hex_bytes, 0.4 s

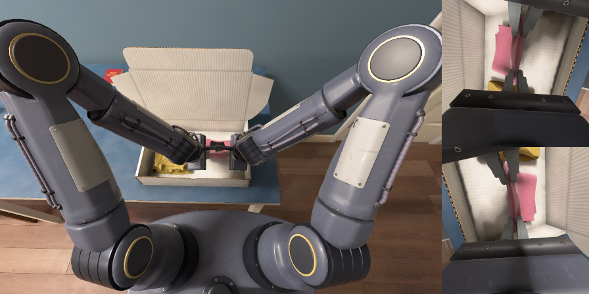R 36 660 344, -21 90 39, 6 -38 92, 8. L -53 660 344, 23 90 38, 2 38 -92, 7. Base. Head 0 60. Camera 737, 0 87 49, 100 0 0

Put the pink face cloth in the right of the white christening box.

7DA75587A8F0800810F397DF8AB8717168067DCF59800800800800800
